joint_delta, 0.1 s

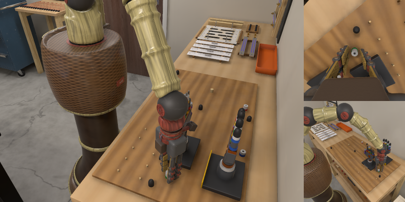R joints 30 46 33 67 0 34 88, 604 -328 43, 0 0 -100, -88 48 0, 35. Torso joints 416. Base. Camera 783 -794 693, -37 72 -58, 89 46 0

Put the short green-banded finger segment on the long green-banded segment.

R500500500500500501500480 B500500500
